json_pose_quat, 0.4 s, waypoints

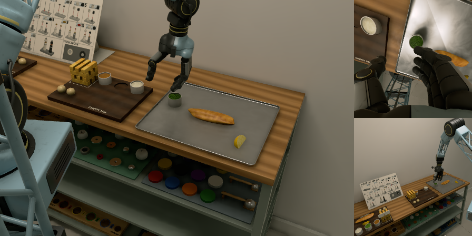R 639 -289 986, 1 10 -99, -9 -99 -10, 71, tips 0 -83 176, 30 10 181, 0 12 182, -30 10 181. Camera -404 -406 1600, 80 8 -60, 10 -99 1
{"arm": {"position": [0.639, -0.289, 0.986], "rotation": [0.052, -0.998, 0.047, -0.003], "gripper": 0.071, "thumb": [0.000, -0.083, 0.176], "index": [0.030, 0.010, 0.181], "middle": [0.000, 0.012, 0.182], "ring": [-0.030, 0.010, 0.181]}}

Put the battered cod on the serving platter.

{"arm": {"position": [0.618, -0.324, 0.984], "rotation": [0.067, -0.949, 0.309, -0.022], "gripper": 0.068, "thumb": [0.000, -0.082, 0.176], "index": [0.030, 0.006, 0.178], "middle": [0.000, 0.007, 0.179], "ring": [-0.030, 0.005, 0.178]}}
